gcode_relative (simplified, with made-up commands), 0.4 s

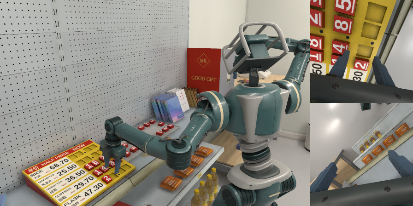R 347 -231 1262, 0 0 -100, 0 100 0, 110. L 139 644 988, 13 10 -99, -84 -52 -17, 50. Base. Camera -777 798 1561, 89 -35 -30, -38 -92 -4

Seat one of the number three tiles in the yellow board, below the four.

T2 G91 G1 X75.7 Y-85.0 Z9.7 A-1.1 B1.7 C0.9 S49.7
